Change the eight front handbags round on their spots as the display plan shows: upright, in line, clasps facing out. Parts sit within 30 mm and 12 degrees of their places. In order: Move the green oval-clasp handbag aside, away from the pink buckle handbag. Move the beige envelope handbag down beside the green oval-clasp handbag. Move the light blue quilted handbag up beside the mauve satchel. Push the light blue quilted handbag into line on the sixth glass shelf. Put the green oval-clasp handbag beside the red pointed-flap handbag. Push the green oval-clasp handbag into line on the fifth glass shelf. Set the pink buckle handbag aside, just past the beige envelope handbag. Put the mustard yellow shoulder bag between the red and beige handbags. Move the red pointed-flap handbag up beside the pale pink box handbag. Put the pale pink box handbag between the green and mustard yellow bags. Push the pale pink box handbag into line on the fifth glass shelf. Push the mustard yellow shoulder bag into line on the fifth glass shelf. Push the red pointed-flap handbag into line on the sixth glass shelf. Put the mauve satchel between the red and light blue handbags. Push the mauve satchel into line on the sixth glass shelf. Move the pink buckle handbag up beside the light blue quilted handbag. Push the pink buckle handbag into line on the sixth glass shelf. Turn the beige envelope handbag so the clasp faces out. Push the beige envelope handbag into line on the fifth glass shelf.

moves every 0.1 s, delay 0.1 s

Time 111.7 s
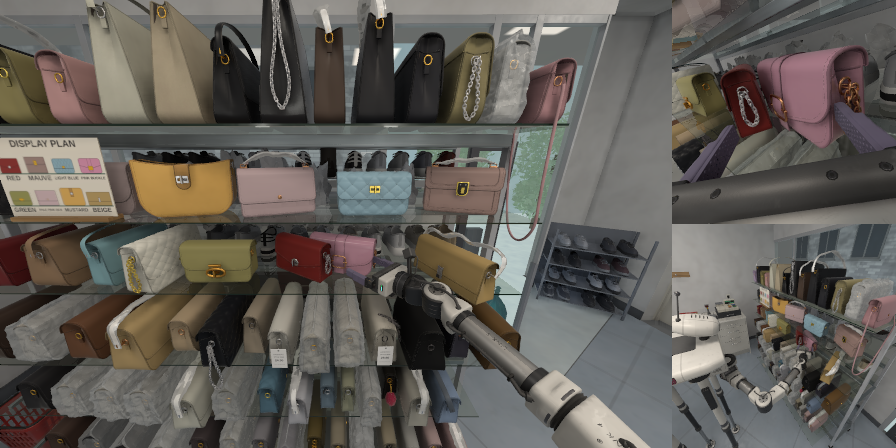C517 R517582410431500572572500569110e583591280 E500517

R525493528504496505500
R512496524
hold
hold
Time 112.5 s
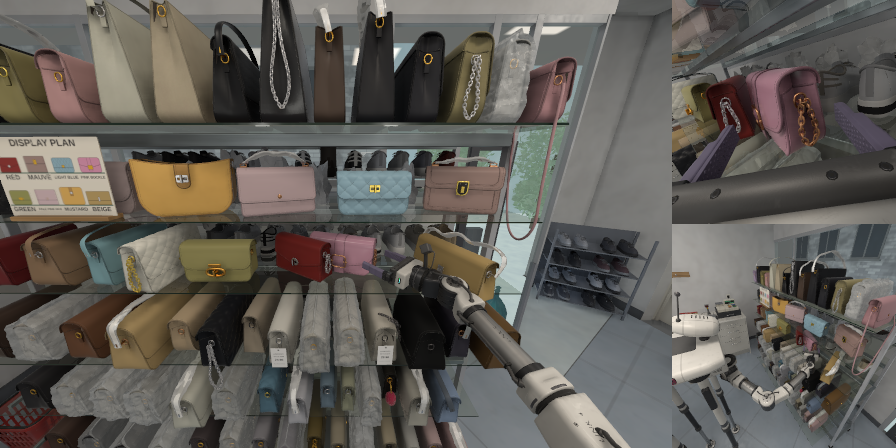C517 R527579417428494569569500572110e579598287 E500517

Re493530506
Re492528506
Re490529507
R500500500e487530509
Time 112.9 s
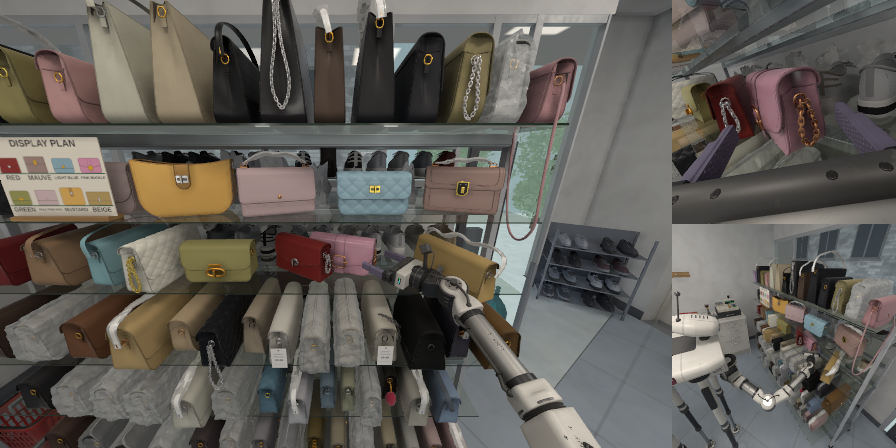C517 R527579417428494569569500572110e577607289 E500517

Re485530510
Re483529511
Re481529512
Re479527514
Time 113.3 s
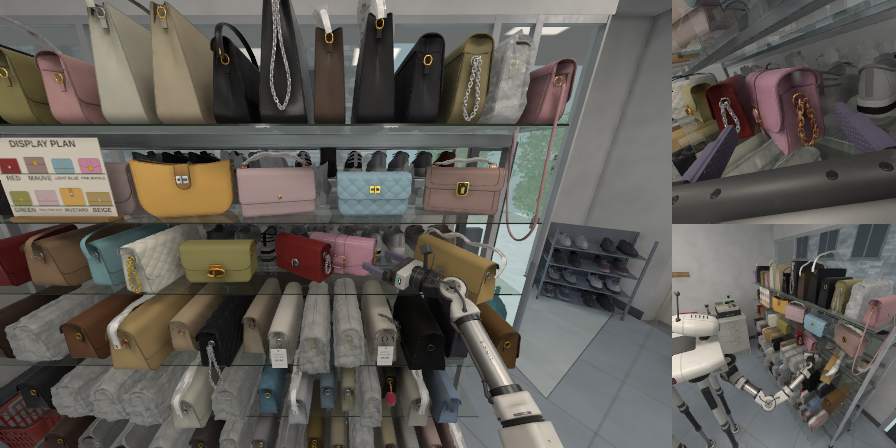C517 R527579417428494569569500573110e571620293 E500517

R500501501e477525515
Re475523516
R500501500e473522516
Re471520517
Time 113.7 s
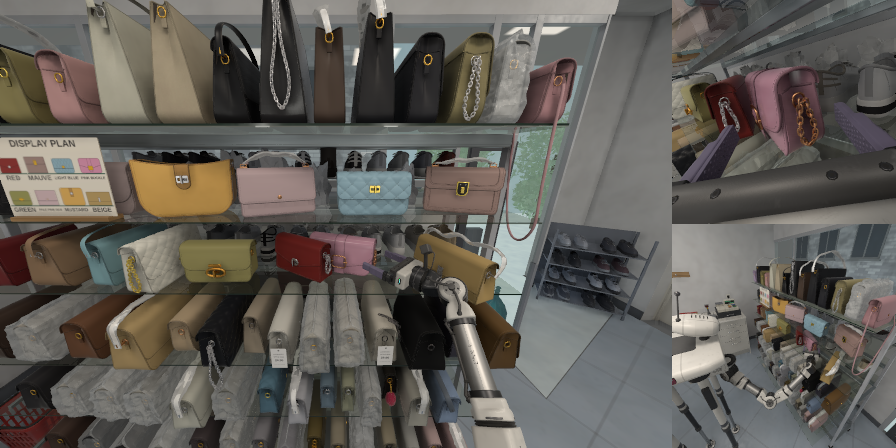C517 R527579417427493569569500573110e562630299 E500517

R500501500e471517517
Re479511512
hold
hold
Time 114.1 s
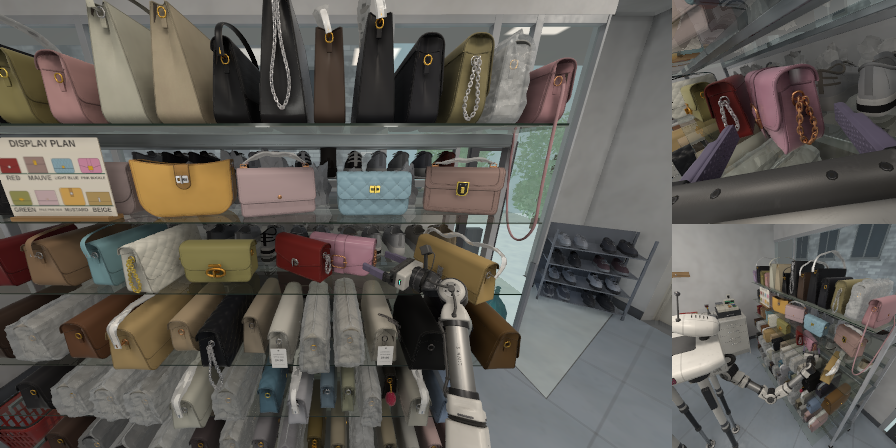C517 R527579417427493568569500573110e551637306 E500517

hold
hold
R495501496499508499500
R491502490498515499500
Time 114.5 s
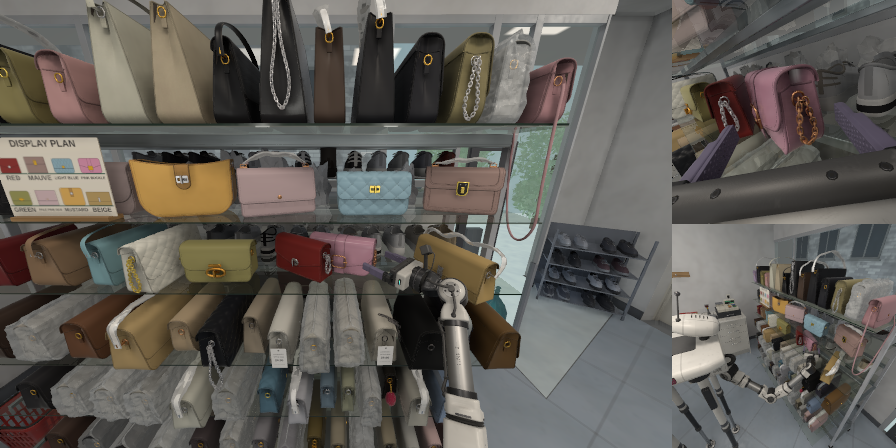C517 R526579417430494571571500570110e550639304 E500517

R489501486498518499500
R489501487499517499500
R489501487499517499500
R489502487498518499500
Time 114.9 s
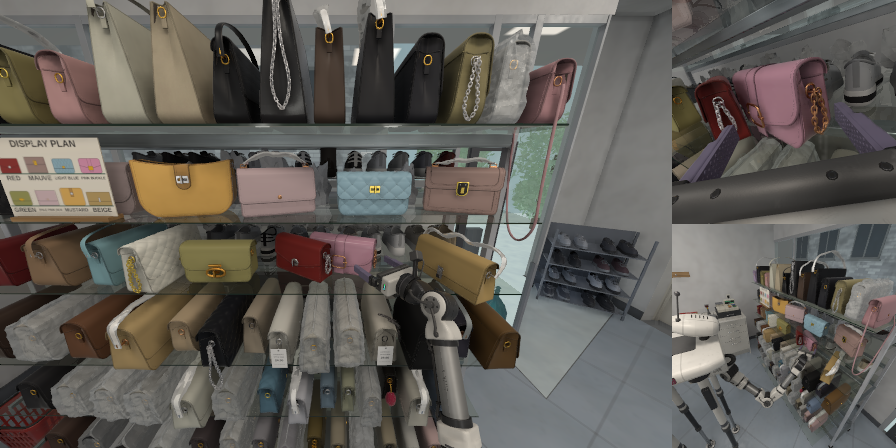C517 R521580411450497587587500550110e548648297 E500517

R489501486498518499500
R489502486498517499500
R489502486498517499500
R491501487499517499500
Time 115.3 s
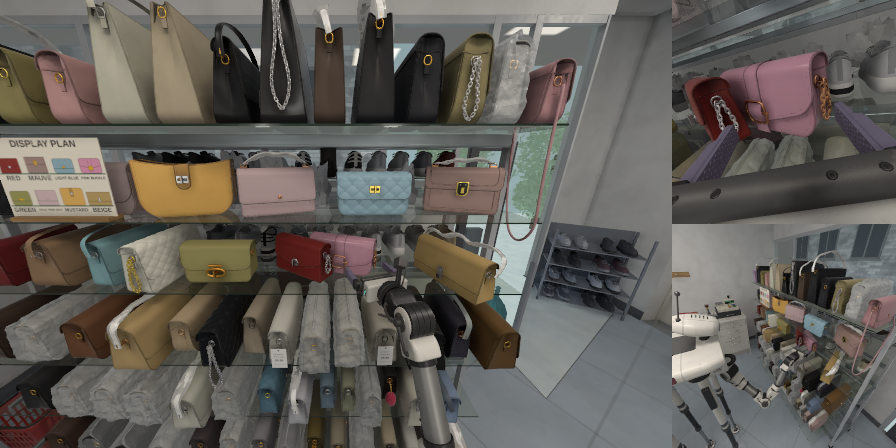C517 R517581405474500596596500526110e542654295 E500517

R495500491500511500500
hold
R501500500499501500500
hold
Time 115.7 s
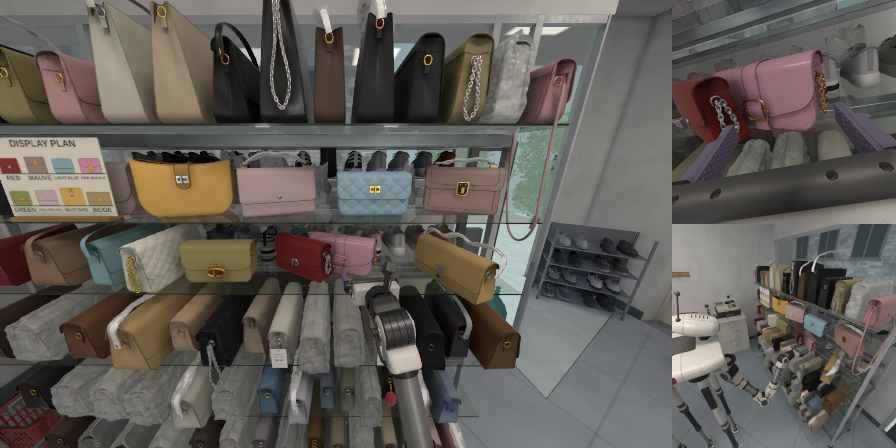C517 R515581403483500599599500517110e539656295 E500517

hold
R499501512501499500500
R498501523
R497501526
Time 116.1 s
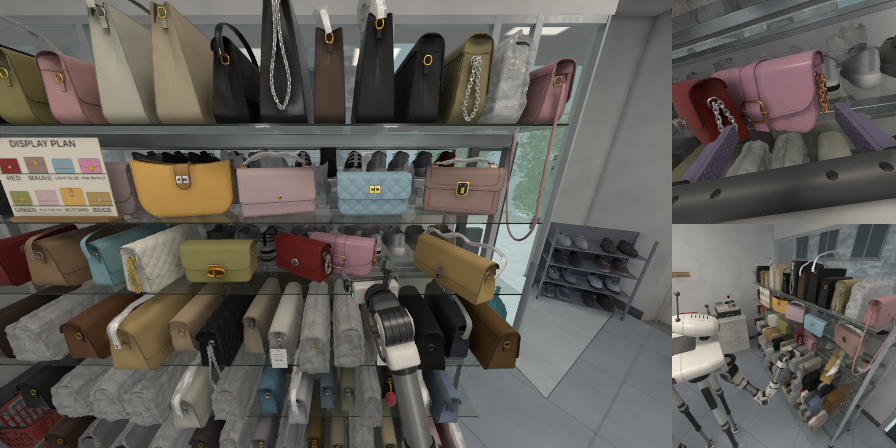C517 R515581407483500599599500517110e539655297 E500517

R497500523
R497500521
R496500520
R496500519
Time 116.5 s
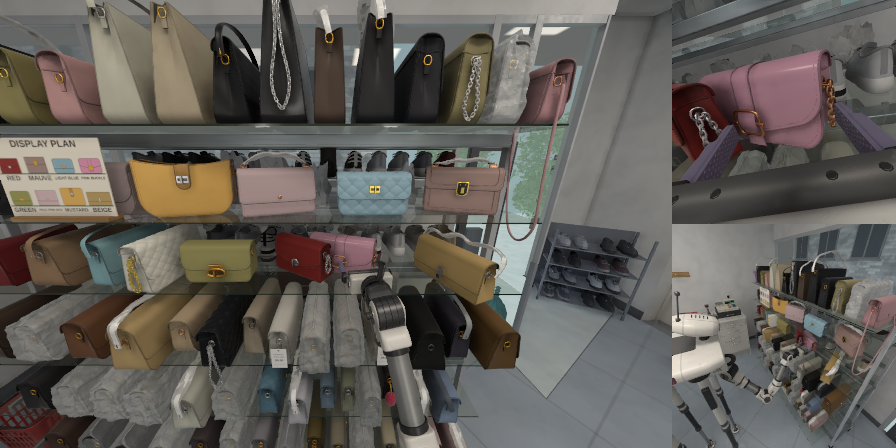C517 R514581415483500598598500517110e538652301 E500517

R496500516
R497500510
R496500502
R491500493500498500500
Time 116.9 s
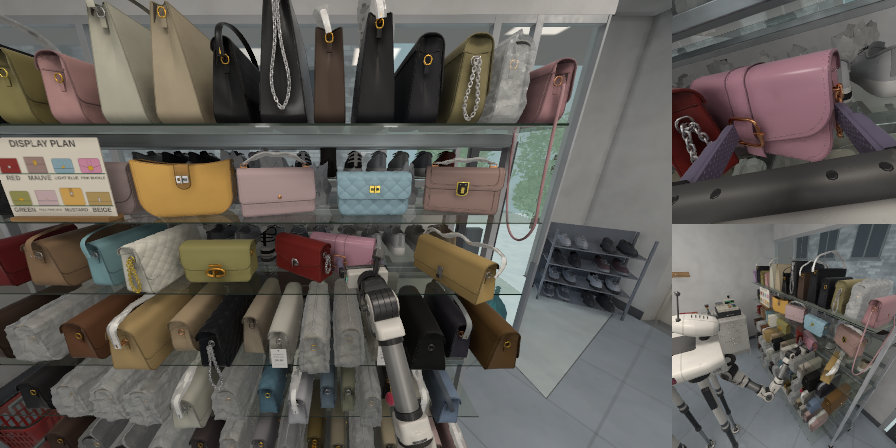C517 R512581421483499599599500517110e538650304 E500517

R488500486500495500500
R499500480500490500500
R512500478500486500500
R519499485501484500500
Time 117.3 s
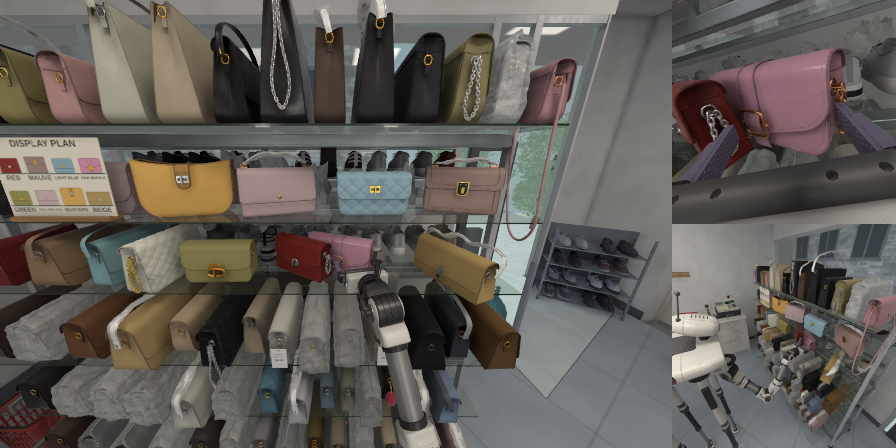C517 R512581413471499596596500529110e541651300 E500517

R517498494501483500500
R515498503501483501500
R514497507502483502500
R514497509502483502500
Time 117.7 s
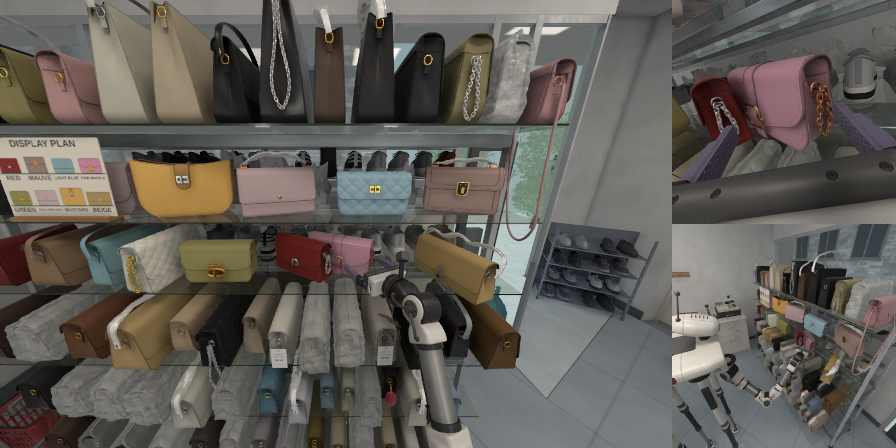C517 R518580413449497586586500551110e549646298 E500517

R514497509502484502500
R513496508503484501500
R512496507503484501500
R507497504502490501500
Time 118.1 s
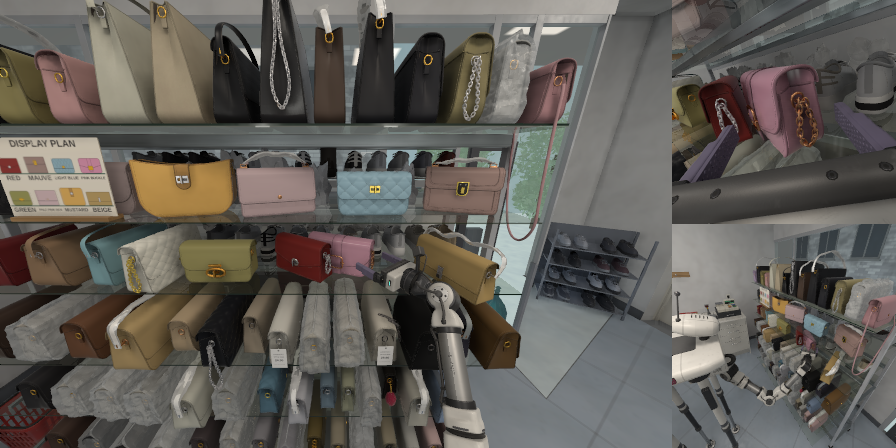C517 R524579417430493571572500570110e552638304 E500517

hold
R500500500
hold
R499501502
R492500511499499500500
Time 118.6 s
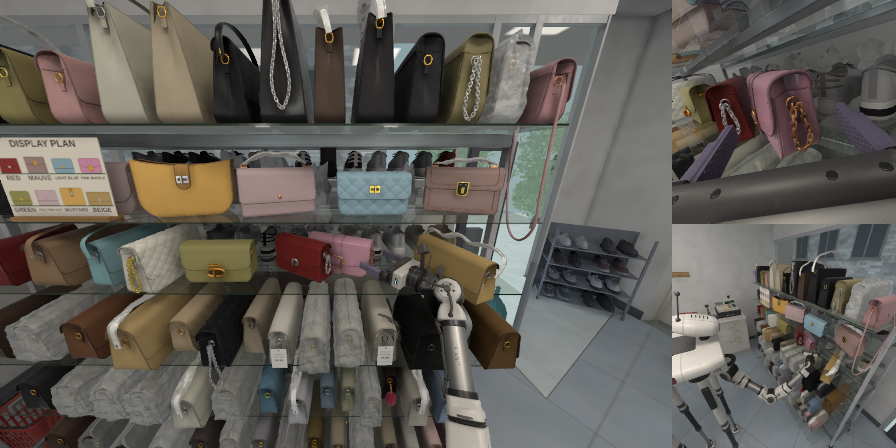C517 R525578417428492569570500572110e552637305 E500517

R484500521
R478500524
R477500519
R477499504
